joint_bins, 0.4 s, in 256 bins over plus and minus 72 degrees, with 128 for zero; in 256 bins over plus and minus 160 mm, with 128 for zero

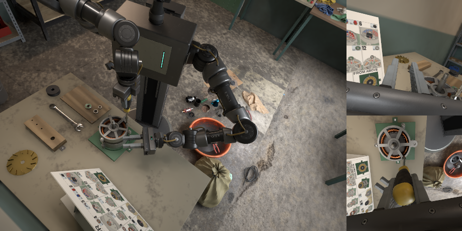R joints 134 0 -101 106 -65 38 120, 401 17 321, 1 1 -100, -99 15 -1, 29. L joints 72 47 -110 120 27 -3 -117, 510 57 196, 43 -90 1, -90 -43 0, 24. Torso joints 725. Base. Camera 858 215 973, -58 -1 -81, -27 95 18

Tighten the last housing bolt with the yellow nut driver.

132 132 124 134 133 129 60 0 128 128 128 128 128 128 128 56 128 128 128 128
